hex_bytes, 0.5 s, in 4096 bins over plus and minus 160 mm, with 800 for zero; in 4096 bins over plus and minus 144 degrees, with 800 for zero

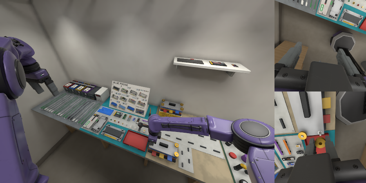R 99 642 293, 0 100 0, -26 0 -97, 27. L -479 298 390, 0 100 0, 98 0 -21, 94. Base. Camera 766, 0 60 80, 100 0 0

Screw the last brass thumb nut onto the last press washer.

7F67FE8C2800800800D2C800800800800800800000800800800
